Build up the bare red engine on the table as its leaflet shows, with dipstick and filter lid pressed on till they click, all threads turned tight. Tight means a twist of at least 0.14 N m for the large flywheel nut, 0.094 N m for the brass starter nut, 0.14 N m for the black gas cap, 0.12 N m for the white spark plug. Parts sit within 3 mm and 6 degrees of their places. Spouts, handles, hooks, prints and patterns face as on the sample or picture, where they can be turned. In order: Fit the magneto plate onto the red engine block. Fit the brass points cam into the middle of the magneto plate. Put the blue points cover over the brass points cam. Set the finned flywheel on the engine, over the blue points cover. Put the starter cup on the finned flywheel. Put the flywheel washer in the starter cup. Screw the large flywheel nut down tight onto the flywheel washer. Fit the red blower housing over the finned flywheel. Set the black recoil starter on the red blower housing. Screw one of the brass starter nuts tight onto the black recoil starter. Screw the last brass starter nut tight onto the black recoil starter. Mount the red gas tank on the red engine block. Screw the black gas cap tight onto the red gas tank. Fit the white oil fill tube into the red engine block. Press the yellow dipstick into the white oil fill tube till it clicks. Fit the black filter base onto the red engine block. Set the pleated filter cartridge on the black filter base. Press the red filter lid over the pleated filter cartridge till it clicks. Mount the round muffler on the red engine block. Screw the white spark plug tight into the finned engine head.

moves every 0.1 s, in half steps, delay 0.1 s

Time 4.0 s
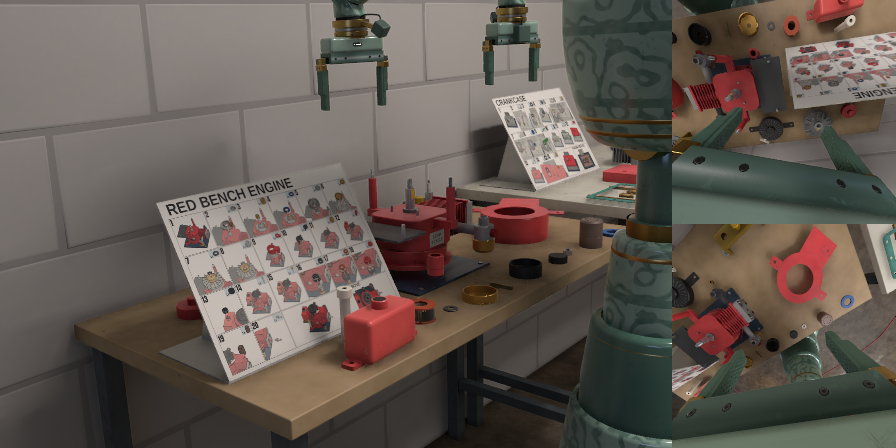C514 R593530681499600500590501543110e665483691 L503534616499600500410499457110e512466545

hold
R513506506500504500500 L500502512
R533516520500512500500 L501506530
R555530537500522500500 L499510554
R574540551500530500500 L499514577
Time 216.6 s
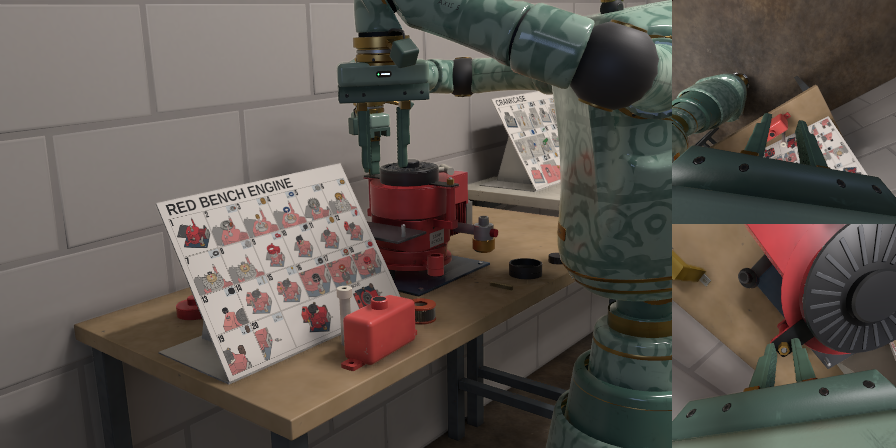C514 R512574661500600499542499409022e570529704 L509542490499600500400499497034e569513457

R503500499
hold
R500498500500502500478
hold
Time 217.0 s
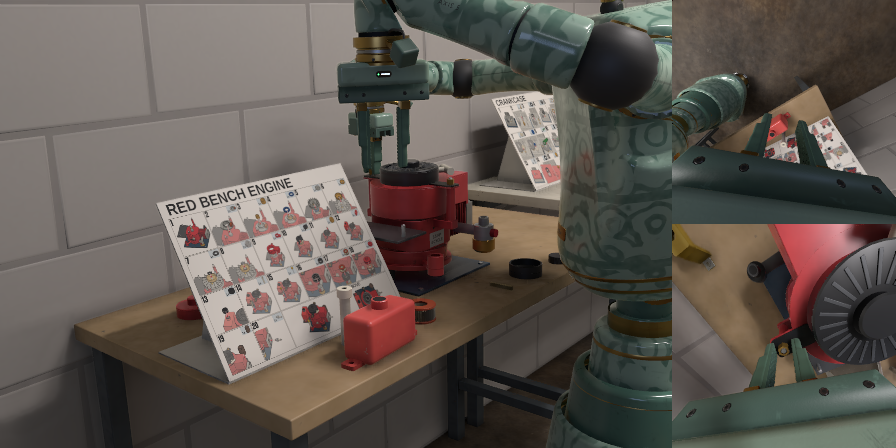C514 R512574661500600499551499414022e570529704 L509542490499600500400499497034e569513457

R501500498500510500500
R500500500500546500500
R500500500500582500500
R500500500500600500500
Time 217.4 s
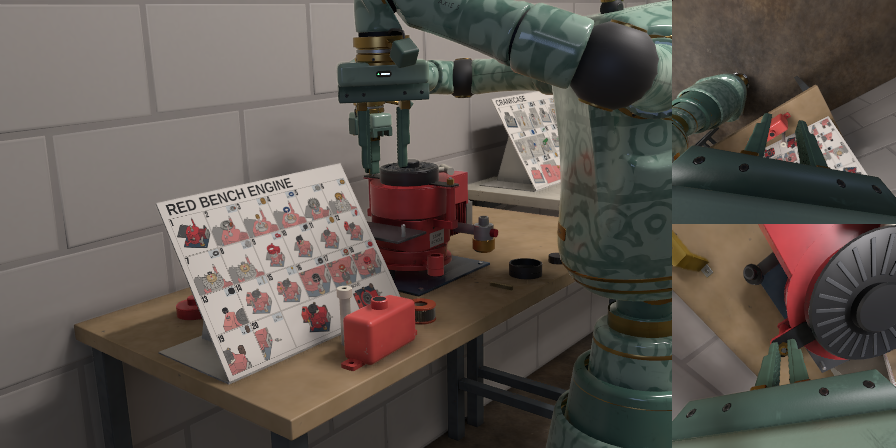C514 R512574661500600499537499407012e570528704 L509542490499600500400499497034e569513457

R500500500500606500500
R500500500500608500500
R500500500500608500500
R500500500500606500500
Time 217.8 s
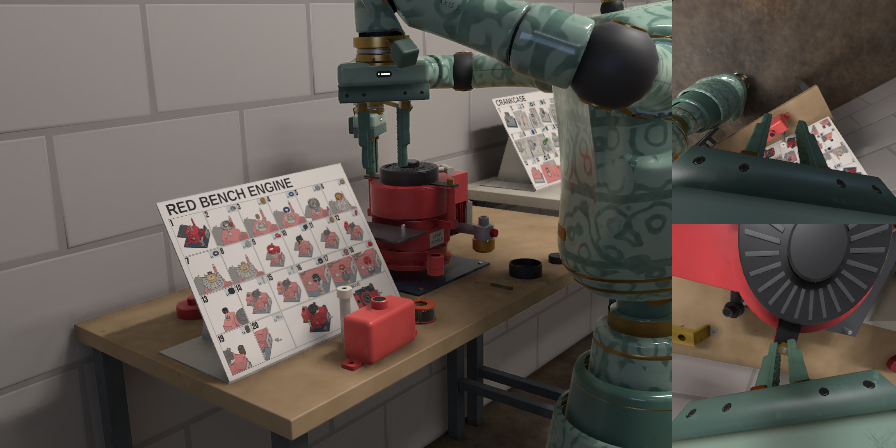C514 R512574661500600499461498408012e571524705 L509542490499600500400499497034e569513457

R500500500500606500500
R500500500501608498500
R502500501501608498500
R502500501500606500500
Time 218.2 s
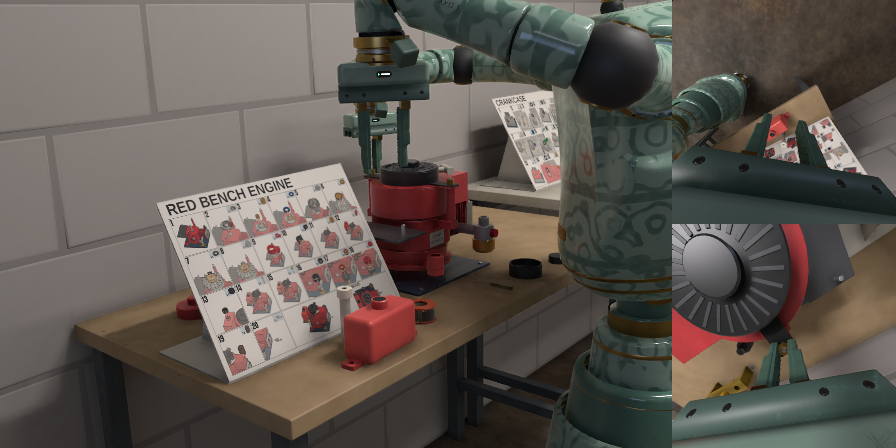C514 R512574661499600499407499464012e571521705 L509542490499600500400499497034e569513457

R502500501500606500500
R502500501499606497500
R502500501498608499500e499474497
R502500501500608500500
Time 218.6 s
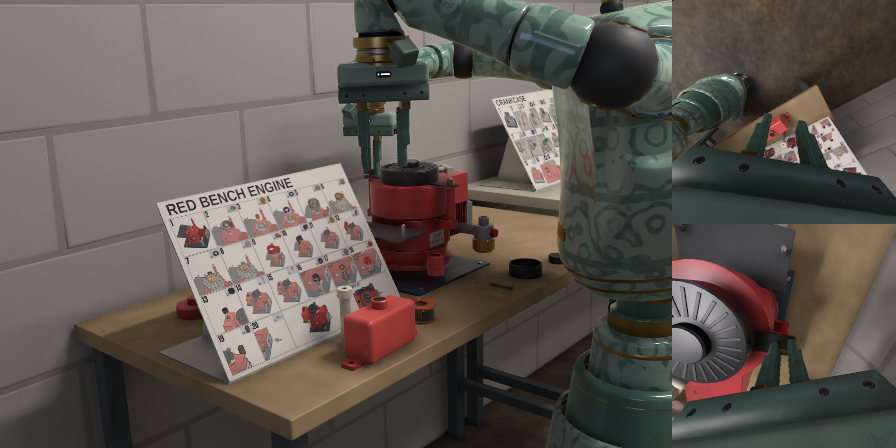C514 R512574661499600498409500542012e571517705 L509542490499600500400499497034e569513457

R503500499501606498500
R503500499499606497500
R503500499498608499500
R503500499498608499500
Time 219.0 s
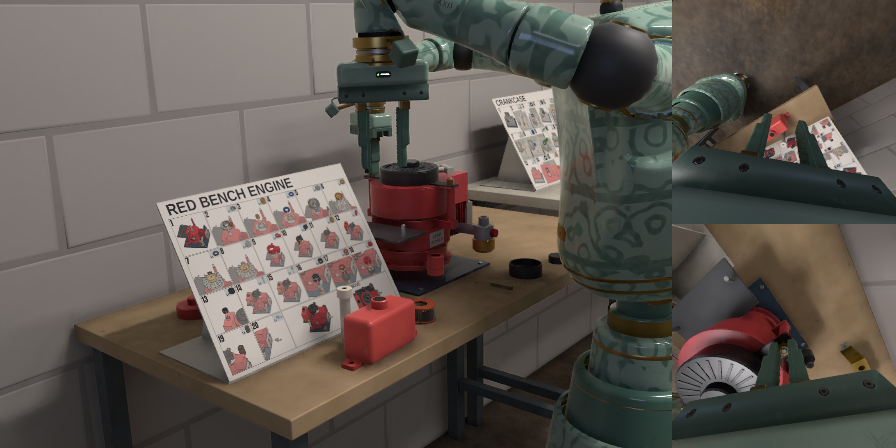C514 R512574661499600499468501595012e571512704 L509542490499600500400499497034e569513457

R503500499498606499500
R503500499498606499500
R503500499498608499500
R503500499498608499500e501472491
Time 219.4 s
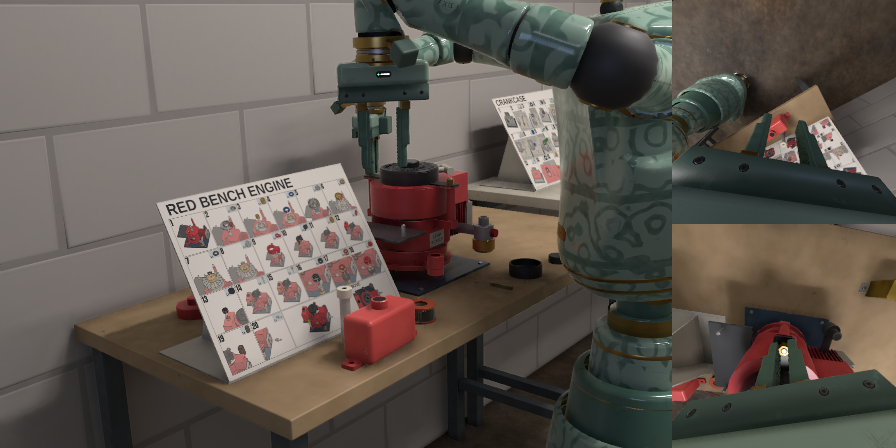C514 R512574661498600499546502589012e571508703 L509542490499600500400499497034e569513457

R503500499498606499500
R503500499498606499500
R503500499500600500500
R501500498500562500500
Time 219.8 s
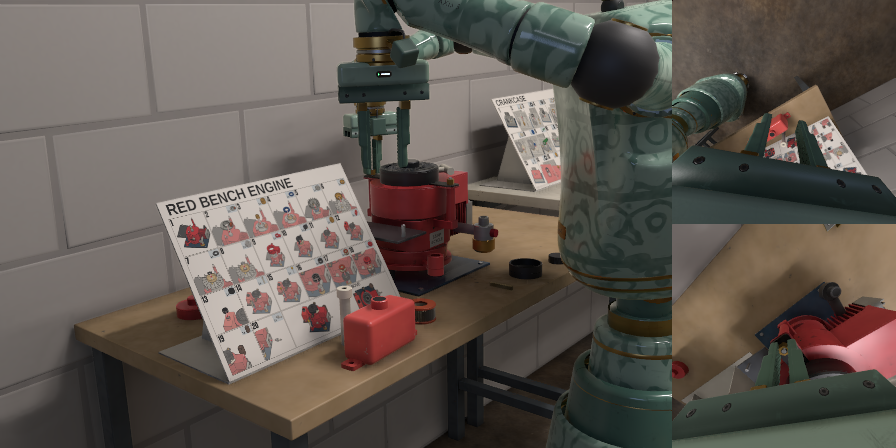C514 R512574661499600499596502528012e571502701 L509542490499600500400499497034e569513457

R501500498500522500500
hold
hold
R501500498500498500510
